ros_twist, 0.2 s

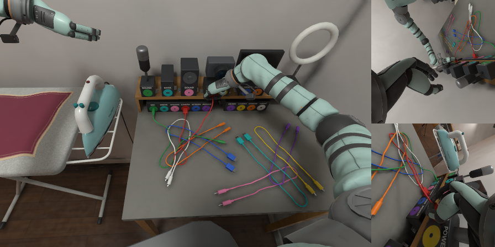R 568 -309 109, 28 -7 -96, 25 97 1, 0, tips 15 32 91, 16 46 92, 5 38 53. L 637 46 380, 53 -66 -53, 78 63 0, 20, tips 13 -23 105, 18 -55 105, 4 -56 105. Base. Head -19 46. Camera 122 -27 606, 57 -22 -79, -32 -95 3

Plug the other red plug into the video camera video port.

right_twist: {linear: {x: 0.000, y: 0.000, z: 0.000}, angular: {x: 0.00, y: 0.00, z: 0.00}}
right_gripper: {position: 0.000}
right_thumb: {thumb_x: -0.001, thumb_y: -0.008, thumb_z: 0.001}
right_index: {index_x: -0.002, index_y: 0.010, index_z: 0.003}
right_middle: {middle_x: 0.000, middle_y: -0.003, middle_z: 0.005}
left_twist: {linear: {x: 0.000, y: 0.000, z: 0.000}, angular: {x: 0.00, y: 0.00, z: 0.00}}
left_gripper: {position: 0.020}
left_thumb: {thumb_x: 0.000, thumb_y: 0.000, thumb_z: 0.000}
left_index: {index_x: 0.000, index_y: 0.000, index_z: 0.000}
left_middle: {middle_x: 0.000, middle_y: 0.000, middle_z: 0.000}
cmd_vel: {linear: {x: 0.000, y: 0.000}, angular: {z: 0.00}}
head: {pan: 0.00, tilt: 0.00}
